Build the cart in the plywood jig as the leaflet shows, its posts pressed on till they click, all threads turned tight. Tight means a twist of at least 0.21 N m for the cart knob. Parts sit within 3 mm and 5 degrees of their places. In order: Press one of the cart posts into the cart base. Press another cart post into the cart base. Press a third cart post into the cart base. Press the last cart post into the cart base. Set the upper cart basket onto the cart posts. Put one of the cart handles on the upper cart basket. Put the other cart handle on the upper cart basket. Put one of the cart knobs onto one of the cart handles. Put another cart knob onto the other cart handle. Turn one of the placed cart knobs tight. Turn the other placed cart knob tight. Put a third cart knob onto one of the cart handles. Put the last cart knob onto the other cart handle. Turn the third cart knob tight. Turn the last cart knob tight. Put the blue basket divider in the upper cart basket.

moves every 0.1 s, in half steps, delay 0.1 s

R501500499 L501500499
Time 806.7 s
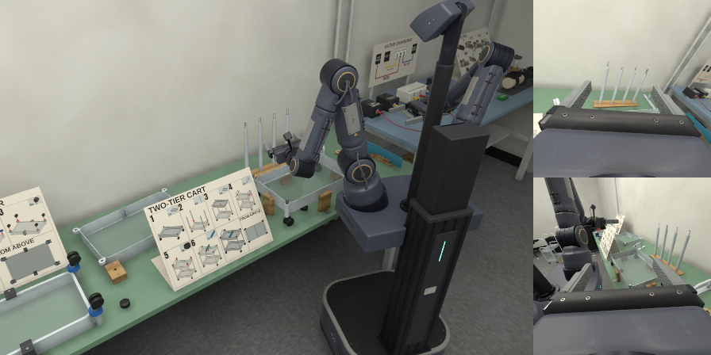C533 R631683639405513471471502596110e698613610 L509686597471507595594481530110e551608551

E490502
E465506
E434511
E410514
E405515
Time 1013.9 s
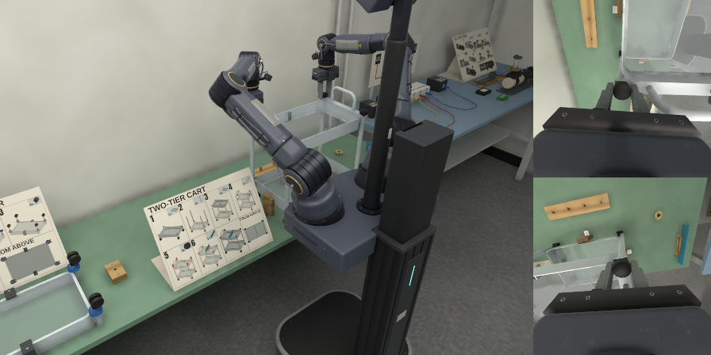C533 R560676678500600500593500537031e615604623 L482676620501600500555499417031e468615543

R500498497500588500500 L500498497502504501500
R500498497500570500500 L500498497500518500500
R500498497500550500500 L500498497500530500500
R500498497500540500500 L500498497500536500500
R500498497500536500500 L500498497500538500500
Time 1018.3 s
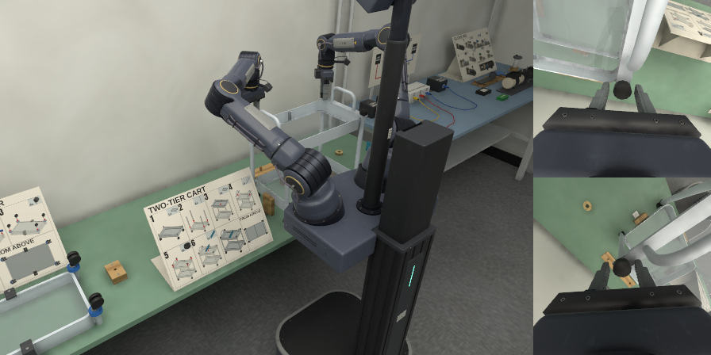C533 R560677678500600499509499400046e608599619 L482676620500600500429500430045e464622544

R501492498 L500494497
R501482498 L500486497
R500466497 L500474497
R502456497502498501490 L500462497
R506458499503494500500 L501458498500498500500
R509462504505488496500 L503460500500494500500
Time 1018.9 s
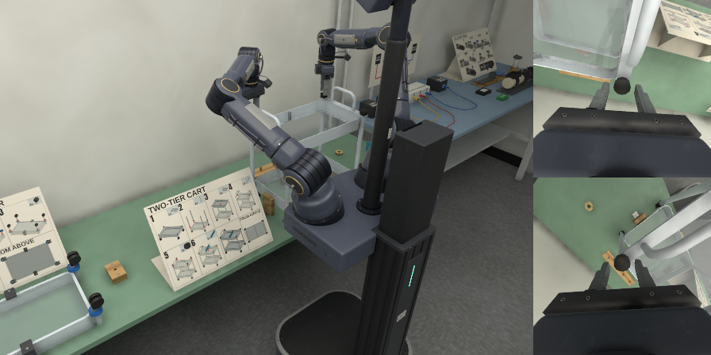C533 R560670678500600499509499400046e609598618 L481671620500600500429500430045e465620544

R514478511508480496500 L503470500500492500500
R521494516511476496500 L501478498500490500500
R524502515514472495500 L501486496500490500500
R526500515515468494500 L501492496502492501500
R529498511515466494500
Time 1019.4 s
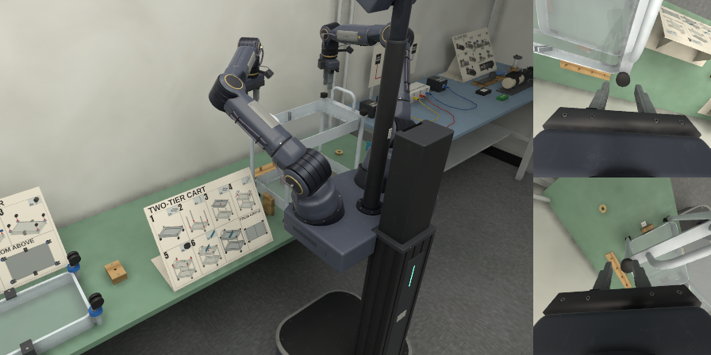C533 R565666682503600509531508405036e612596615 L482664620500600500435500424045e467617544

R534502511515466494500 L500500497500498500500
R542514511516468495500 L500500497
R550530513516468495500
R559546514516468495500
R564556515518470493500
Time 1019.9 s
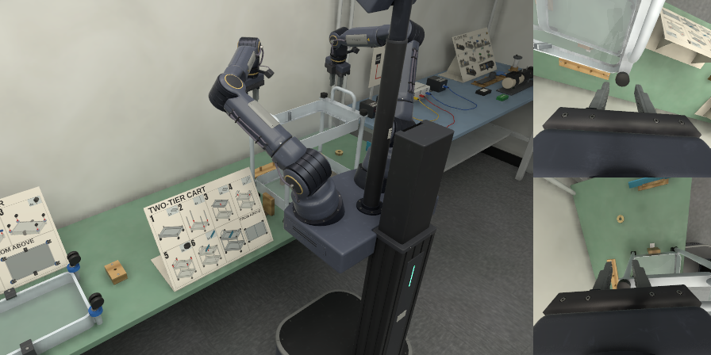C533 R576671686503597525560518422036e620593609 L482664620500600500436500423045e467617544

R565562516518470493500
R565562516518468493500
R568562516518468493500
R568562516518470493500
R565562516518470493500
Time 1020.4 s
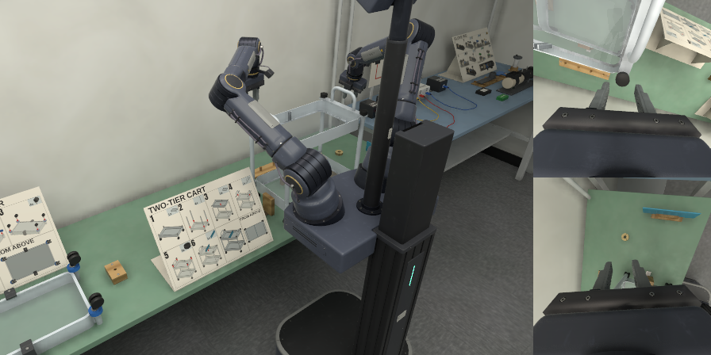C533 R594688691500591540581524446036e626594608 L482664620500600500436500423045e467617544

R564562515519468494500
R562562514519468494500
R565562513518468493500
R559560511518470493500
R556558509518470493500
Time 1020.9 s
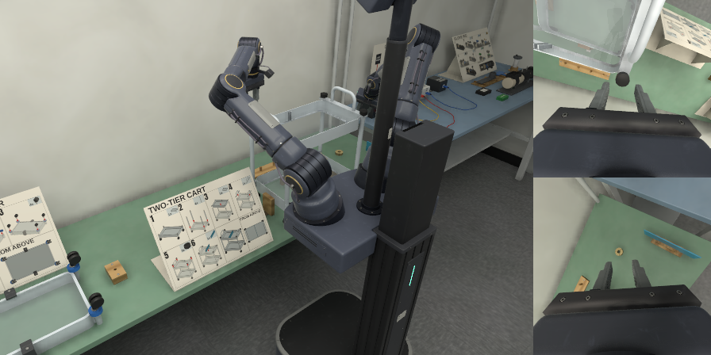C533 R612706696491584553594525477036e635601613 L482664620500600500436500423045e467617544

R551558505518468493500
R546556505519468494500
R545556503519470494500
R545556503518470493500e567566510
R545554503518468493500e573572502
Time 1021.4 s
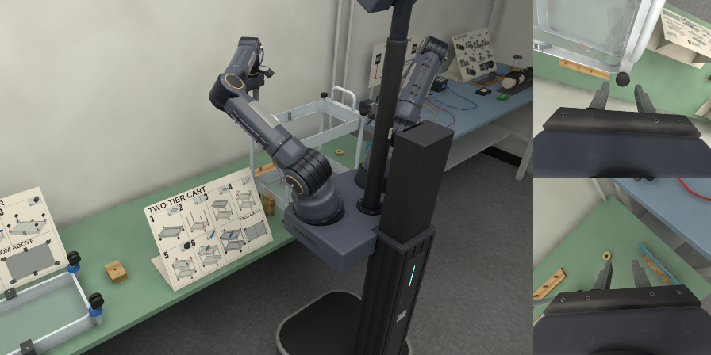C533 R625723698479575562598520509036e649615618 L482664620500600500436500423045e467617544

R549554504518468493500e559570504
R543554502518470493500
R542554501518470493500
R543556502518468493500
R544554501516470495500
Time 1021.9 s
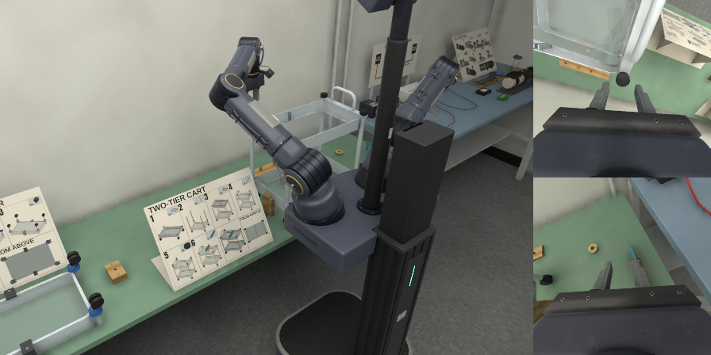C533 R637738699464567565591510540036e661634620 L482664620500600500436500423045e467617544

R538550499516472495500
R534544498514476495500
R523528500510484497500
R513514500507492498500
R507506498504496498500
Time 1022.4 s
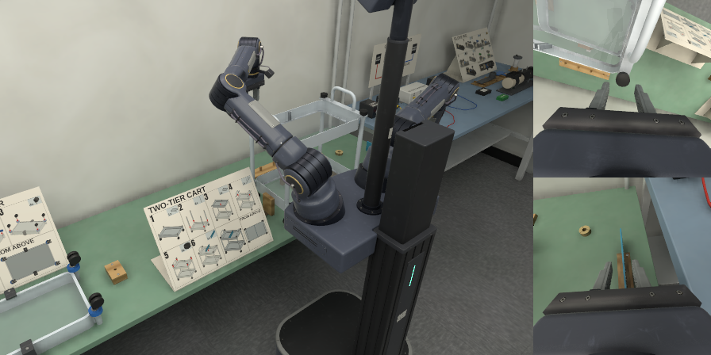C533 R646750700452561564580501560036e664648622 L482664620500600500436500423045e467617544

hold
hold
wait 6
R500496500
hold
hold
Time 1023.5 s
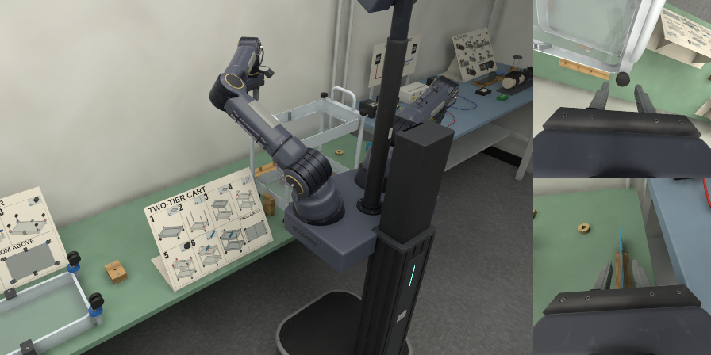C533 R646751700452560564580500561036e664648622 L482664620500600500436500423045e467617544

hold
R497502500
R495508504
R490518507
R487526510500502500500
R486532512
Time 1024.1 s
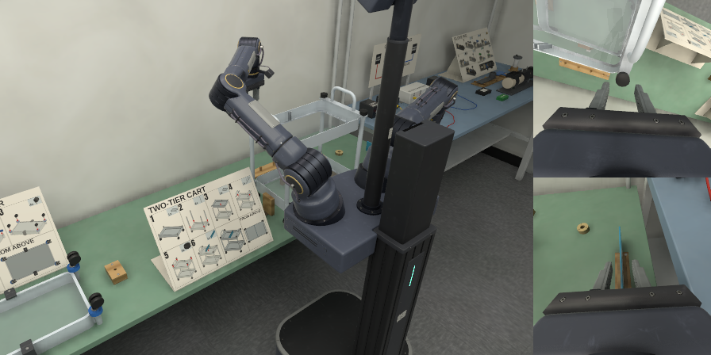C533 R645754701452560564580500561036e664652624 L482664620500600500436500423045e467617544

R488530513
R491522508
R493512502
R497504500
hold
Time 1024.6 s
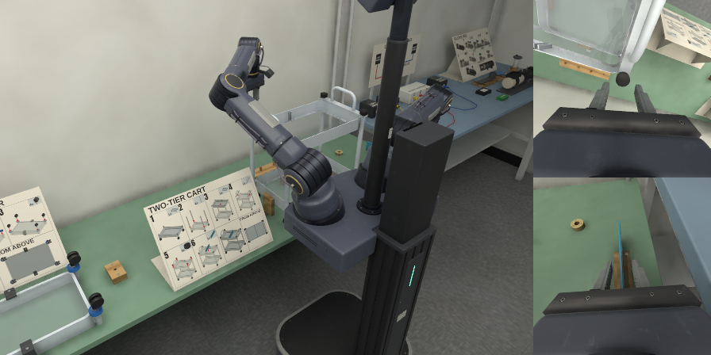C533 R642760704452560564580500560036e662658626 L482664620500600500436500423045e467617544

hold
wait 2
R500496497500500500464
hold
R500498497
hold
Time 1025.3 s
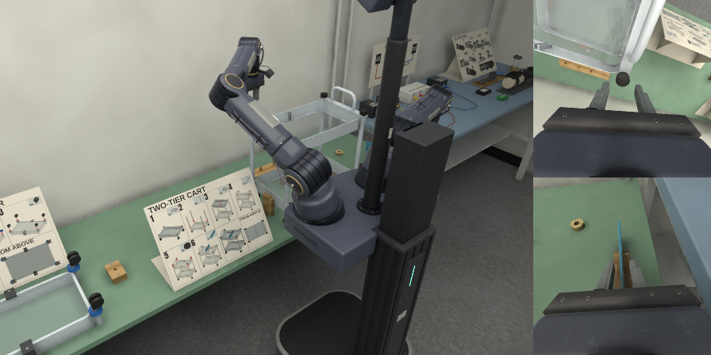C533 R642760704452560564580500560020e662658626 L482664620500600500436500423045e467617544

hold
hold
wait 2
R500492497 L501500496500496500500
R500486497 L501500496500492500500
R501476498 L500502497500484500500
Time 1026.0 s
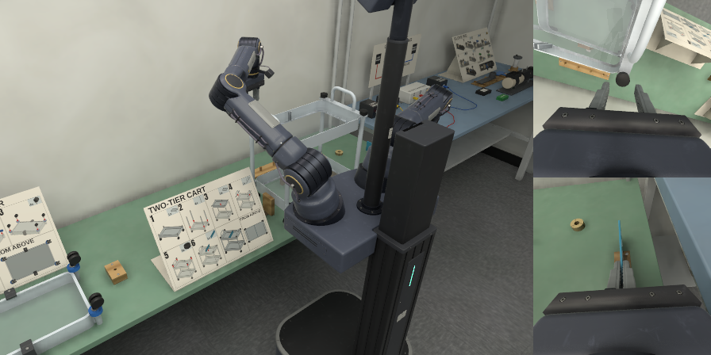C533 R642760704452560564580500560003e662658626 L482664620500600500437500423045e467617544

R498468499 L498502496500476500500
R497458498 L495502496502472501500
R493452500 L492502494502474501500
R482444501500498500500 L492502494500482500500
R468436503 L495500496500490500500
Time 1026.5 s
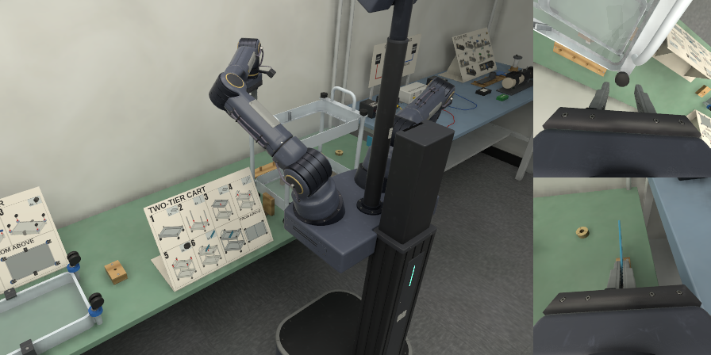C533 R642751704453560564580500560003e662650625 L481665620499600500454500411045e467616543

R454424505500496500500 L498500496500494500500
R442418504500492500500
R436414505500492500500
R435414507500492500500
R435414507500492500500
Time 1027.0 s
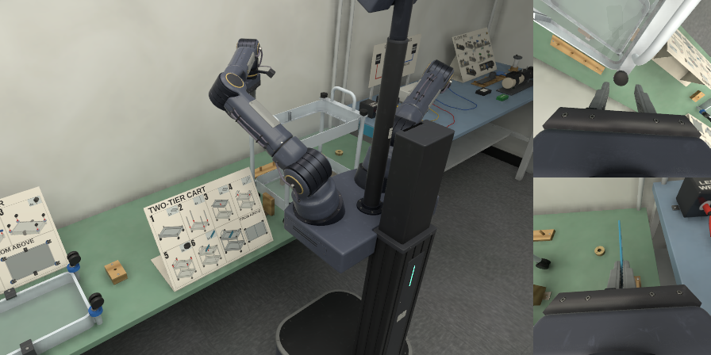C533 R627729706449561561577500564003e654628624 L480665620499600500459499409045e467616543

R435414507500494500500
R434410508499494502500
R434412505499492502500
R434414501502492501500
R433412500502492501500
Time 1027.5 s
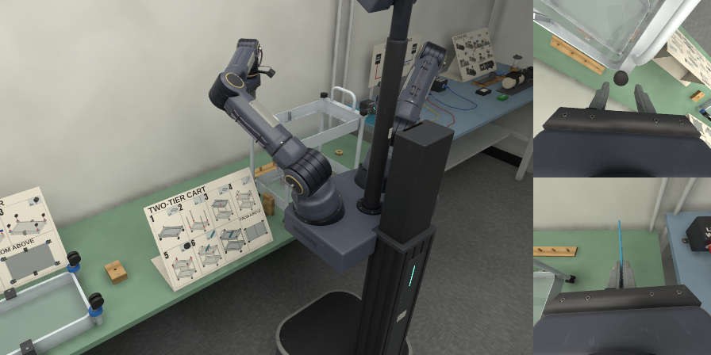C533 R609706709445561557572500569003e642612620 L480665620499600500459499409045e467616543

R434410498500492500500
R435410494500494500500 L500498497
R433410493500494500500
R436414492500492500500
R435414494500492500500
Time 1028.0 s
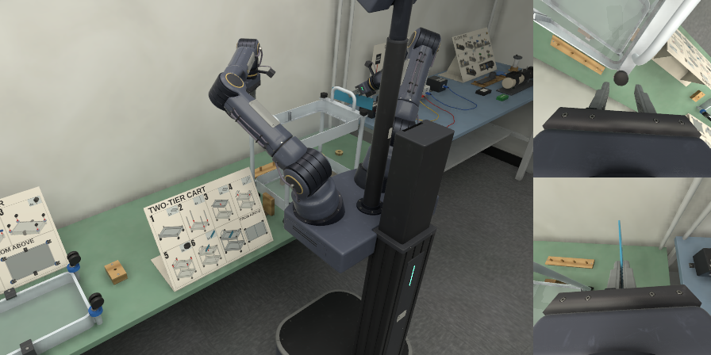C533 R591682708441561554568500574003e632599613 L480665620499600500459499409045e467616543

R435412494500494500500
R433410493502494501500
R436414492502492501500
R435412494500492500500
R436414492500494500500
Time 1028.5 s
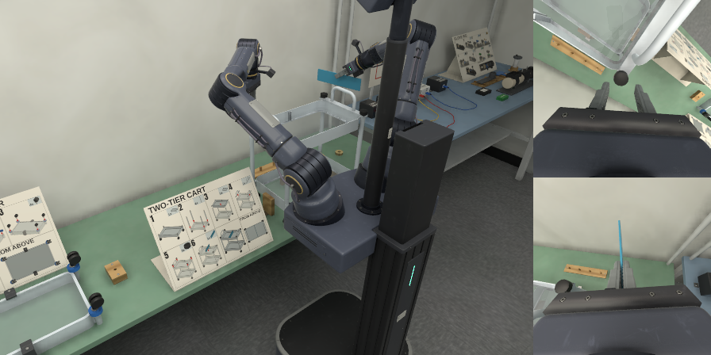C533 R573659707438561550563500578003e624592606 L480665620499600500459499409045e467616543

R443420493502494501500
R452434494500494500500
R464452495500496500500
R478472496
R492486497
